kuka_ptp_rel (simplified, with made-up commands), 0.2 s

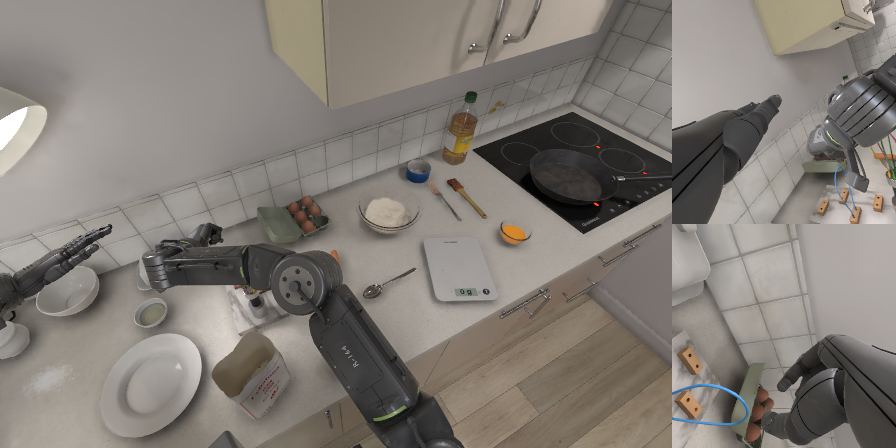R joints 117 -4 -123 63 73 -81 60, 660 -45 198, 11 -58 -81, 98 -5 18, 13, tips 12 22 104, 13 57 105, 5 37 62, -8 34 55, -18 33 50. L joints 82 43 -43 75 113 -71 -12, 593 168 322, 0 -60 -80, -62 62 -47, 25, tips 46 -87 63, 23 -121 81, 3 -129 86, -15 -122 82, -33 -101 75. Torso joints 680. Base. Camera 78 -89 836, 60 -28 -75, -46 -89 -4

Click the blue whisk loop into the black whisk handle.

R: PTP_REL {A1 -0.77, A2 0.12, A3 -0.37, A4 0.52, A5 -0.63, A6 0.32, A7 0.99}
R: GRIP(13.3)
L: GRIP(24.7)
